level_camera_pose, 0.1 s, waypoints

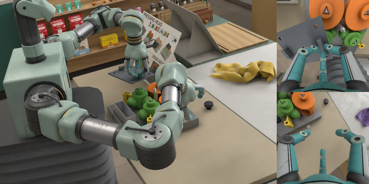R 87 740 1236, 23 77 59, 83 16 -53, 77, tips 0 -46 147, 41 24 147, -40 23 147. L -89 762 1544, -3 100 5, 81 5 -58, 5, tips 0 10 144, 2 -11 143, -10 -4 142. Base. Camera 950, -6 48 88, 99 12 0
R522685559523577559583516447077t500500500i500500500m500500500 L478691636497600505581505442005t500500500i500500500m500500500 B500500500

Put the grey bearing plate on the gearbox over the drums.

R522685559523578559583515447077t500501499 L491688622497600506581506441027t500470477i480536468m524507484 B500500499
